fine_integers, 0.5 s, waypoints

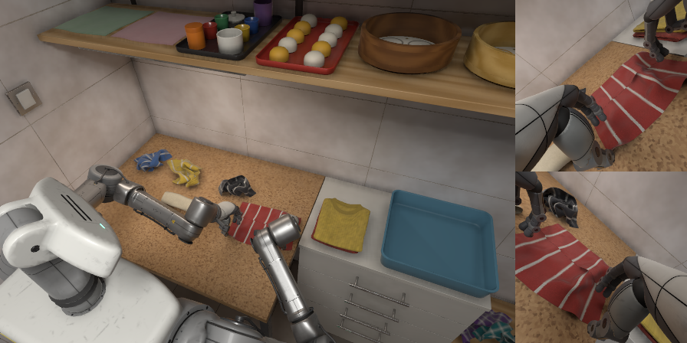R 577 -153 848, -1 0 -100, 98 21 -1, 49, tips 13 19 134, 26 83 136, 7 83 135, -11 43 71. L 551 47 848, 0 0 -100, -99 10 0, 49, tips 13 -18 134, 25 -83 136, 7 -84 136, -11 -44 71. Base. Camera -28 -374 1806, 64 33 -69, 41 -91 -5
57653,-15337,84843,-19700,-24330,78,4861,1332,1860,13413,2581,8335,13562,699,8347,13507,-1071,4338,7110,55129,4726,84818,21040,-23292,-56,4875,1329,-1837,13408,2528,-8309,13558,698,-8355,13568,-1062,-4352,7098,0,0,0

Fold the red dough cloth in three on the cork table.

57681,-15250,81676,-19646,-24497,139,4871,1356,1918,13407,2577,8361,13560,695,8369,13503,-1074,4337,7119,55022,4828,81656,20983,-23237,-178,4889,1355,-1814,13410,2526,-8313,13556,695,-8359,13564,-1064,-4351,7107,-2,-3,-1
